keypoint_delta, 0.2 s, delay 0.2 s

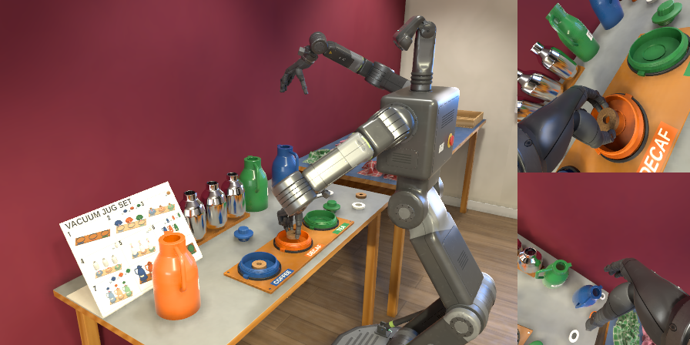R 143 289 1888, 0 100 0, -81 0 59, 96, tips 15 -12 123, 21 106 124, 4 106 125, -13 107 122, -28 104 102. L 112 754 1486, 1 100 -1, 40 -1 -91, 43, tips 16 -17 124, 24 -75 125, 6 -75 125, -10 -42 58, -22 -41 52. Base. Camera 811, -1 33 94, 100 2 0

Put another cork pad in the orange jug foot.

R500500500500500500500500500 L500524500493500513505499486t500492499i500503499m500504499r500500500l501501501 B500500500
